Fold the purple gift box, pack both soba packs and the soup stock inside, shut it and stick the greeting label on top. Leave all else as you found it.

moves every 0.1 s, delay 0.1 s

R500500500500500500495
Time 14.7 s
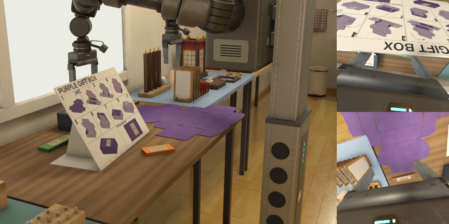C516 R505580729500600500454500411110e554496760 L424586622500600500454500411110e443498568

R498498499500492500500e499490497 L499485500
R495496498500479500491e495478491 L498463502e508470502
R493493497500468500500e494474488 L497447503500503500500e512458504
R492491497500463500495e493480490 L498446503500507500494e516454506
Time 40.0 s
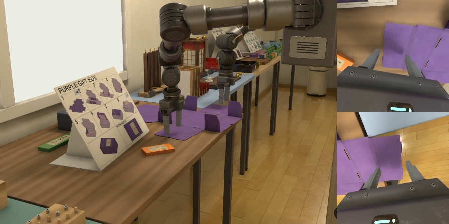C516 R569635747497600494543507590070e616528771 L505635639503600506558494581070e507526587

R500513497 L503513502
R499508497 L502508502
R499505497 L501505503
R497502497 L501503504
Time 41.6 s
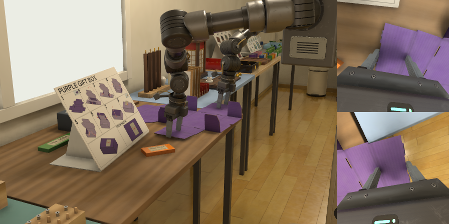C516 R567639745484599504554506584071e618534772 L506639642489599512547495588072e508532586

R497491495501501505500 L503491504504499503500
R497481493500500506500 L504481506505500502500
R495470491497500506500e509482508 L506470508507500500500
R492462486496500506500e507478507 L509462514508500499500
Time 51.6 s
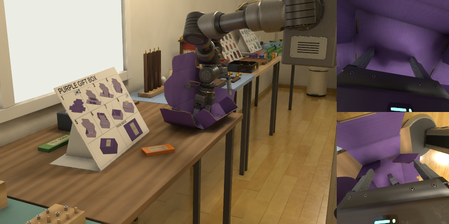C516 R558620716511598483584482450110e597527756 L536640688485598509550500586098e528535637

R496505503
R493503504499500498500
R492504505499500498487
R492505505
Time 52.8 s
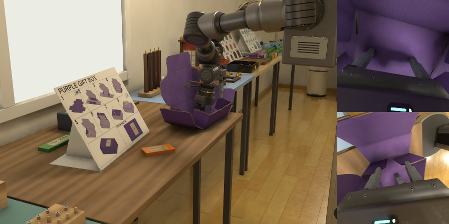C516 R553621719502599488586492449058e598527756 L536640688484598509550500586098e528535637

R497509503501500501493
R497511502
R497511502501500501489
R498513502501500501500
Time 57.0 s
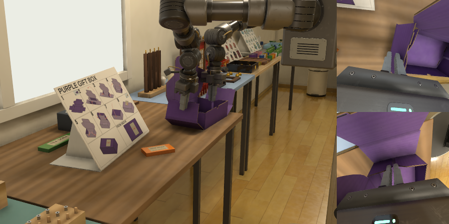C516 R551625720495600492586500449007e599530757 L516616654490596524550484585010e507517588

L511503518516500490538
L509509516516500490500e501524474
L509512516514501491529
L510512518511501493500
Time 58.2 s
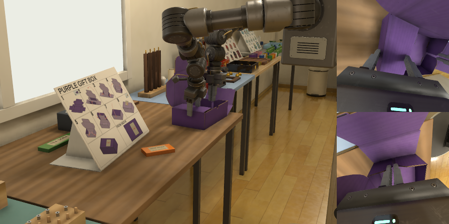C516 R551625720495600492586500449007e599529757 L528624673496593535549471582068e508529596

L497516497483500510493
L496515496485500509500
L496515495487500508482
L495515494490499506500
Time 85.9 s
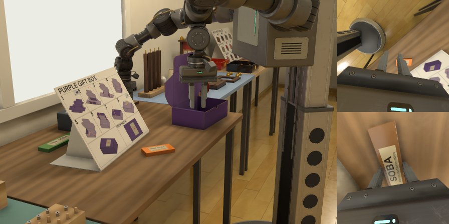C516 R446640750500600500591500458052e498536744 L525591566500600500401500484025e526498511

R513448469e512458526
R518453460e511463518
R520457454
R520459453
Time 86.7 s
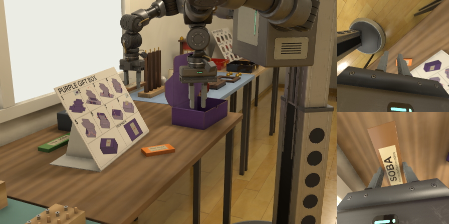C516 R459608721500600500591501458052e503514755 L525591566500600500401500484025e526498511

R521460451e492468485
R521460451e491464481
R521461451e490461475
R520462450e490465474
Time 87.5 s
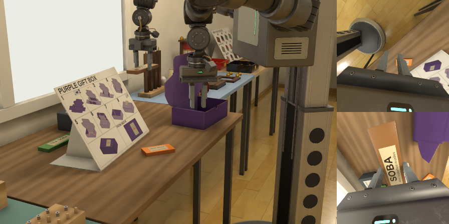C516 R474581684500600500591500458052e497492739 L525591566500600500401500484025e526498511

R508486437e485483446
R509490437e486491446
R512498438e487497446
R516505440e489501446
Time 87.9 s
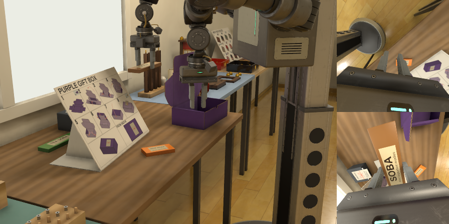C516 R478576660500600501591500458052e491484718 L525591566500600500401500484025e526498511

R522516444
R528524449
R532531455
R534535459
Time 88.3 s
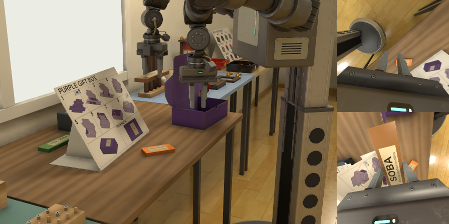C516 R487583639500600501591500458052e488487697 L525591566500600500401500484025e526498511

R535537462
R535538462e499527453
R535538462
R533535464
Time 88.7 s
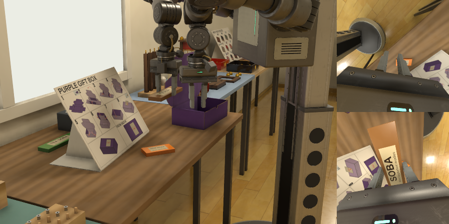C516 R501597625500600500591500458052e486498679 L525591566500600500401500484025e526498511

R522523476
hold
R501500499
R500499502
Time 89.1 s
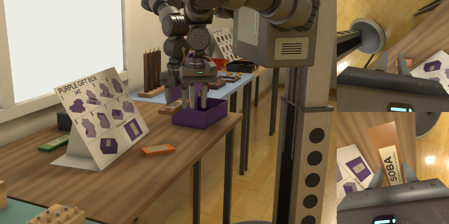C516 R508605617500600500591500458052e488506666 L525591566500600500401500484025e526498511

hold
hold
R500499499 B500500499
B498500493
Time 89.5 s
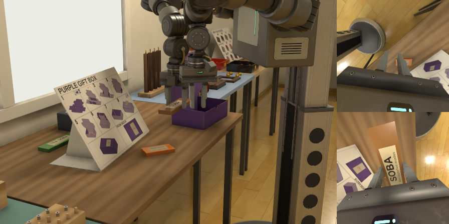C516 R508605617500600500591500458052e488506666 L525591566500600500401500484025e526498511

B493500482
B487500470
B481501461
R502499502 B476501452
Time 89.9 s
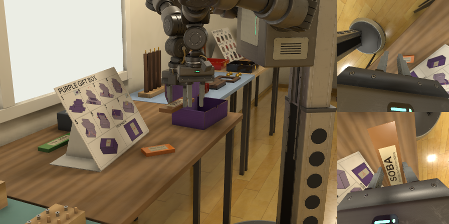C516 R511605624500600500587500451052e493506673 L523592573500600500400500491025e522498516

R502499502 B472501446
B468501438
B466501432
L500499501 B465502427
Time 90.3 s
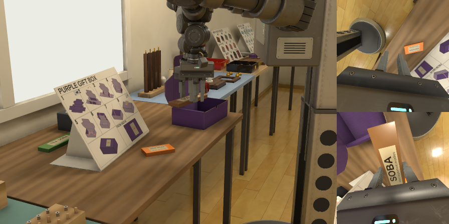C516 R523605643500600500577500436052e513506694 L526591590500600500400500510025e514498533

B465502424
B466501427
R500499500500501500500 B467501430
L500501498 B469501433
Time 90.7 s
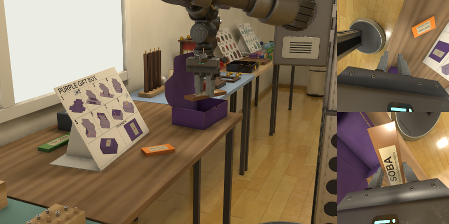C516 R542605663500600500561500421052e543506714 L533591610500600500405500531025e508498557

B473501439
B478500450
B482500458
R498500499 B487500469
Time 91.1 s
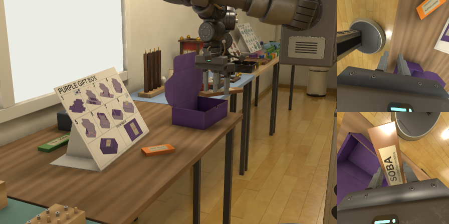C516 R558605673500600500546500411052e570506724 L541591623500600500412500547025e508498577

L499500498 B492500481
R499500498500499500500
hold
hold
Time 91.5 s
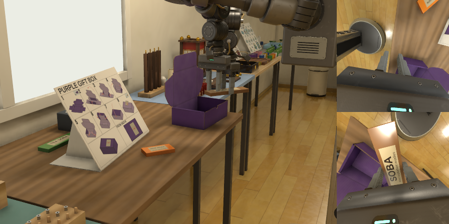C516 R563605675500600500543500410052e579506726 L543591625500600500414500550025e509498582

hold
hold
hold
hold
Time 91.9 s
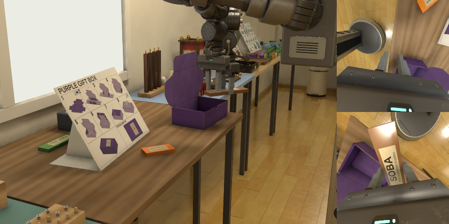C516 R563605675500600500543500410052e579506726 L543591626500600500414500551025e508498583

hold
R491504507500493500500
R482507514500487500500
R476510519500483500500
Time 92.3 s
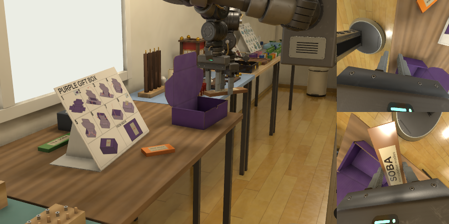C516 R561606677500600500547500412052e579506727 L543591626500600500414500551025e508498583

R476510519500482500500
R476510519500482501500
R476510518500482501500
R476510518500482501500
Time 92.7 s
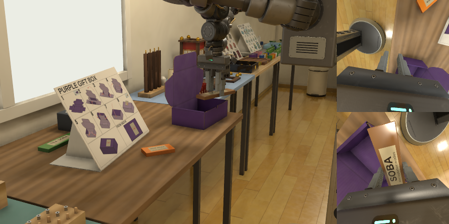C516 R551610684500600500566500425052e579508728 L543591626500600500414500551025e508498583

R476510519500482500500e497503493
R476510519500482500500e497501493
R477509517500483500500
R485506511500489501500
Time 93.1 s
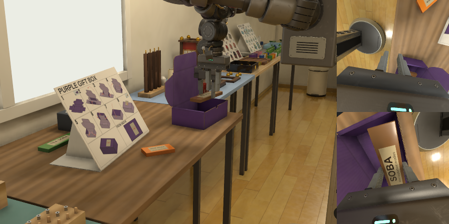C516 R542614691501600500582499443052e578509727 L543591626500600500414500551025e508498583

R494502505
hold
hold
R500499500
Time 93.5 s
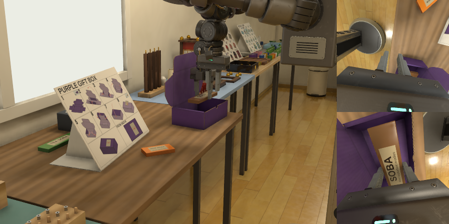C516 R539615693500600500586500449052e578510726 L543591626500600500414500551025e508498583

R500511500
R500533500
R501549499
R500552500
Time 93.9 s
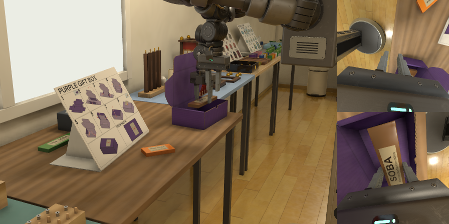C516 R539622693500600500586500449052e578514725 L543591626500600500414500551025e508498583

R500544500e499541493
R500533500e501532495
R501521500501500500513
hold
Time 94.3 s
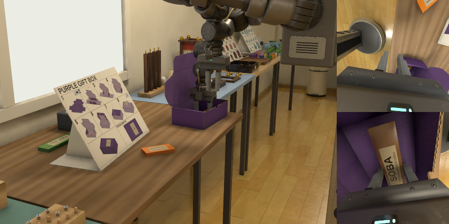C516 R539638693500600500586500449052e577529723 L543591626500600500414500551025e508498583

hold
hold
hold
R500500500
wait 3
R500476500
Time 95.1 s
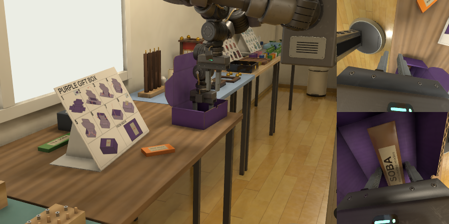C516 R539640693500600501586500449065e577531722 L543591626500600500414500551025e508498583

R500453500
R501436500
R504439499499501500503e505454514
R506450500499508500500e506464513
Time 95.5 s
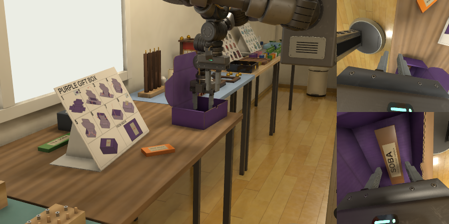C516 R539626693500600501586500449065e578521725 L543591626500600500414500551025e508498583

R509463500500516500506e506475511
R514470499500521499500e507483513
R517469498500521499500e508481513
R517469498500521499500
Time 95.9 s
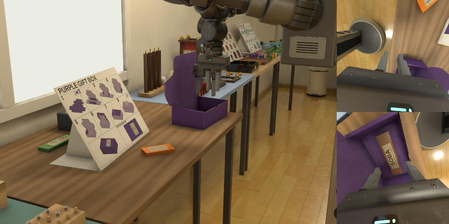C516 R542610692500600500576500435071e580510730 L543591626500600500414500551025e508498583

R516471498500521500500
R514473498500521500500
R514473498500521500504
R515471498500521499500e508479507
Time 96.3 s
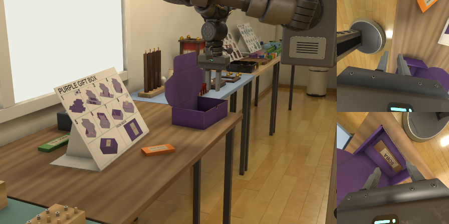C516 R548598692499600500555500417071e583504735 L543591626500600500414500551025e508498583

R516469498500522499505e509471504
R516470498500522500500e510469503
R516472498500521500500
R514475499499521500500
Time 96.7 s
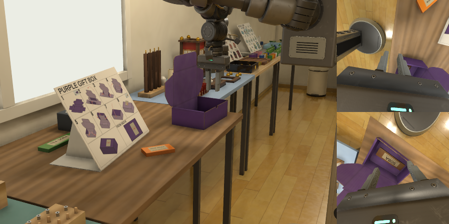C516 R554587691500600500529500404076e586494737 L543591626500600500414500551025e508498583

R512477499499521499500
R511478499500520499500
R512479499500518499500e508481501
R508485499500512500500e507483500
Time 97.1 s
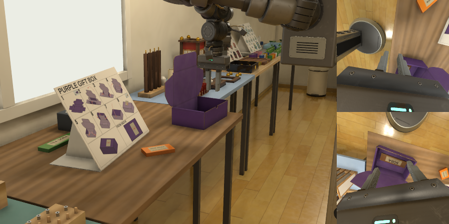C516 R559578691500600500502500400076e590488740 L543591626500600500414500551025e508498583

hold
hold
hold
hold
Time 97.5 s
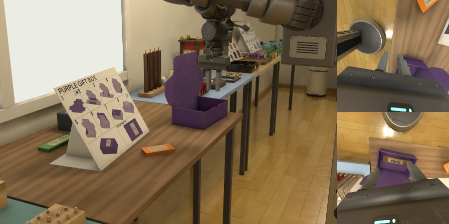C516 R561574691500600500491500400076e592484740 L543591626500600500414500551025e508498583

B502500504
B505500512
B509500521
B512500530
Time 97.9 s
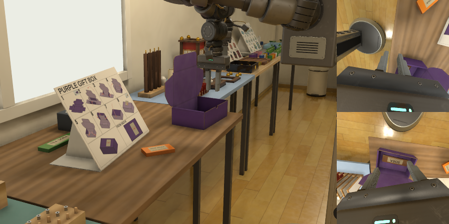C516 R560574690500600500493500400076e589484739 L542591625500600500413500550025e508498582

R498501499 B516501538
L499500499 B520501547
B523501553
L500500499 B525501560
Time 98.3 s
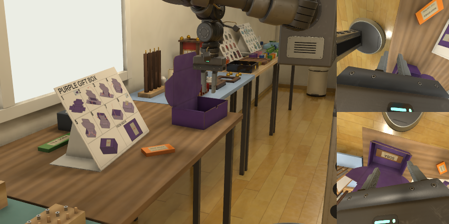C516 R548574683500600500503500400076e572484735 L537591617500600500409500540025e508498570

B528502567
R499500499 B530502572
B532502576
B534503578
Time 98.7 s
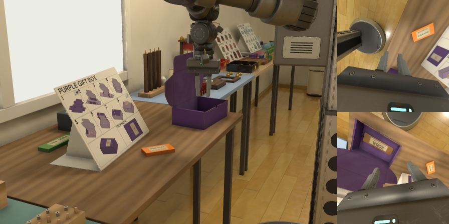C516 R529574668500600500522500402076e543484724 L531591601500600500403500522025e511498549

L500500499 B536503583
B536503584
B537503585
B537503587
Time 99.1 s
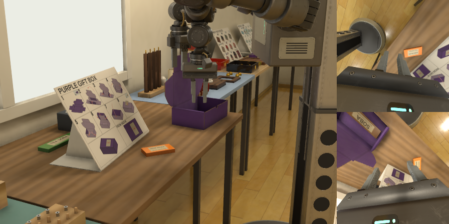C516 R509574645500600500544500410076e510484702 L527591580500600500400500499025e520498525

L501500499 B536503585
B536503586
B536503582
B534503579
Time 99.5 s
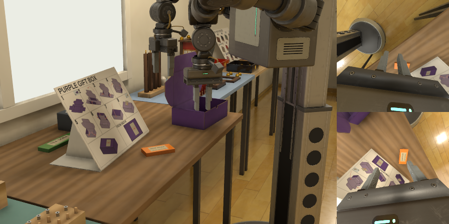C516 R495574615500600500565500424076e482484671 L529591557500600500403500474025e535498502

B532503574
B530502569
B528502562
L500499501 B524502557
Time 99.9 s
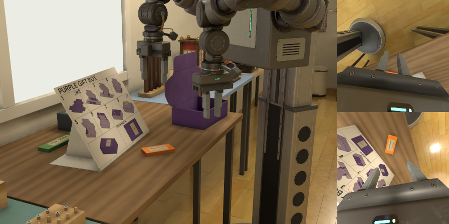C516 R489574587500600500580500440076e464484639 L535591537500600500411500454025e553498485

B522502553
B519501543
L500500501 B516501535
R500499502 B512501528
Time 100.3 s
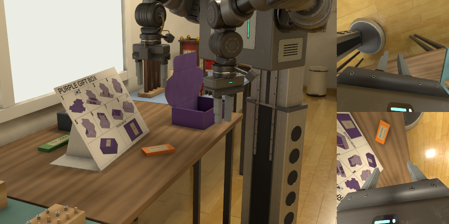C516 R489574567500600500588500453076e455484615 L541591525500600500419500441025e567498476

B508501520
R500499502 B504501511
R500500502 L500499501
hold
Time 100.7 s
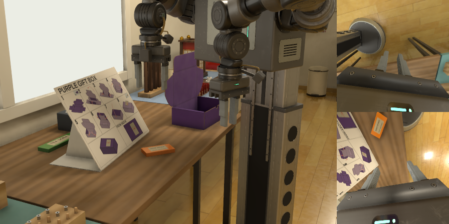C516 R489574560500600500591500458076e453484605 L543591521500600500423500436025e572498474

hold
hold
hold
R481497510 B500500500
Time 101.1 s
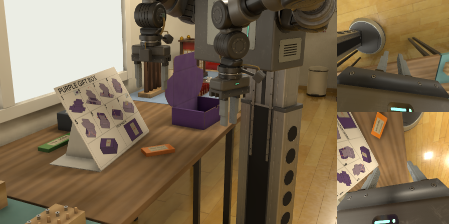C516 R489574560500600500591500458076e453484605 L543591521500600500423500436025e572498474

R461493521
R446491529
R444492531e480488548
R445491529e487483546
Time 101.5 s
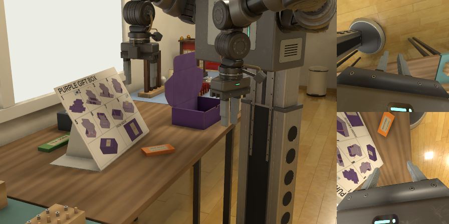C516 R477572566500600500591500458076e447483615 L544591521500600500423500436025e572498474

R447490527e489485544
R448490527e489493542
R448491528e490497539
R446493529e492499536
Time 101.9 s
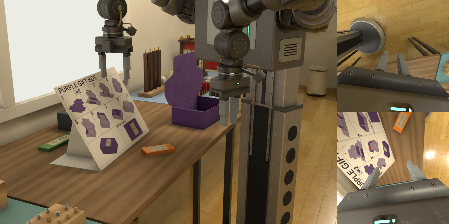C516 R457569576500600500591499458076e441479633 L544591521500600500423500436025e572498474

R445492529
R447491528
R448491528
R447492528
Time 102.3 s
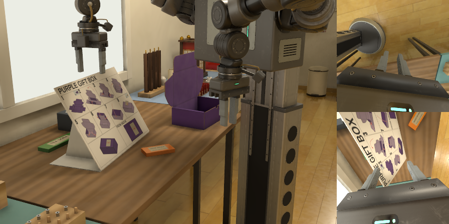C516 R436566587501600500591499458076e438479646 L543591521500600500423500436025e572498474

R447493528e499499516
R446497529e499500512
R449503528e498504508
R456519526500499501500e493515506
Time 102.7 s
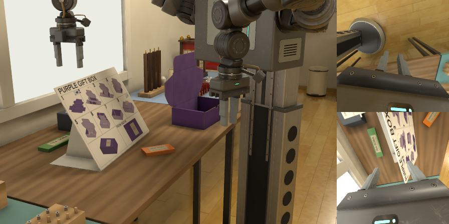C516 R415563597501600500591499458076e437479653 L543591521500600500423500436025e572498474

R466535523e489527506
R478550519e488532506
R487557515e488537506
R493559513e489539506
